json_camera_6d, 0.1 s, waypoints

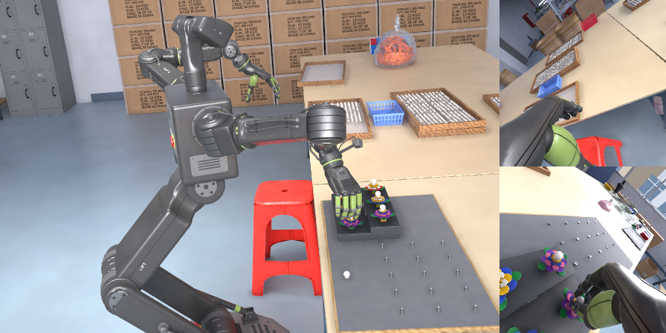R 284 133 1686, 9 93 35, 40 29 -87, 0, tips 20 40 123, 23 60 127, 4 47 122, -13 49 122, -27 52 109. L 50 -264 2284, 9 93 35, -97 16 -17, 96, tips 15 12 123, 21 -106 124, 4 -106 125, -13 -107 122, -28 -104 102. Base. Camera 815, -9 -93 -35
{"right": {"position": [0.284, 0.133, 1.686], "rotation": [0.914, -0.216, 0.343, 0.395, 0.289, -0.872], "gripper": 0.000, "thumb": [0.020, 0.040, 0.123], "index": [0.023, 0.060, 0.127], "middle": [0.004, 0.047, 0.122], "ring": [-0.013, 0.049, 0.122], "little": [-0.027, 0.052, 0.109]}, "left": {"position": [0.050, -0.264, 2.284], "rotation": [0.208, 0.326, -0.922, -0.974, 0.155, -0.165], "gripper": 0.096, "thumb": [0.015, 0.012, 0.123], "index": [0.021, -0.106, 0.124], "middle": [0.004, -0.106, 0.125], "ring": [-0.013, -0.107, 0.122], "little": [-0.028, -0.104, 0.102]}, "base": [0.000, 0.000, 0.000]}

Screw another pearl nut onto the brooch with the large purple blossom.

{"right": {"position": [0.284, 0.133, 1.686], "rotation": [0.797, -0.279, 0.535, 0.597, 0.232, -0.768], "gripper": 0.000, "thumb": [0.014, 0.063, 0.112], "index": [0.019, 0.035, 0.115], "middle": [0.004, 0.051, 0.124], "ring": [-0.013, 0.049, 0.122], "little": [-0.027, 0.052, 0.109]}, "left": {"position": [0.051, -0.264, 2.285], "rotation": [0.208, 0.327, -0.922, -0.974, 0.155, -0.165], "gripper": 0.096, "thumb": [0.015, 0.012, 0.123], "index": [0.021, -0.106, 0.124], "middle": [0.004, -0.106, 0.125], "ring": [-0.013, -0.107, 0.122], "little": [-0.028, -0.104, 0.102]}, "base": [0.000, 0.000, 0.000]}
